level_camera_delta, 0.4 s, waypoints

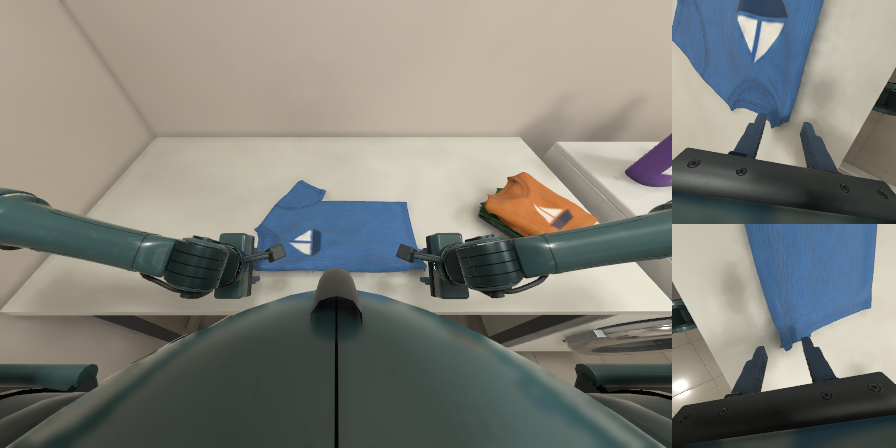R 198 449 232, 0 90 44, 0 -44 90, 46. L -181 451 234, 0 89 45, 1 45 -89, 46. Base. Head 0 52. Camera 1305, 0 79 62, 100 0 0

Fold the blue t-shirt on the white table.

R500497499499500500500 L500488495497500500500 B500500500 E500500
